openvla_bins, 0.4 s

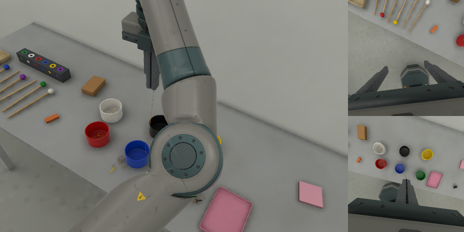R -54 -83 683, -7 67 74, 92 33 -21, 3. L -660 -38 775, -7 67 74, 100 0 10, 128. Camera 1630, 7 -67 -74

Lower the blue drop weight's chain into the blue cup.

97 124 126 128 128 128 0 128 128 128 128 128 128 255
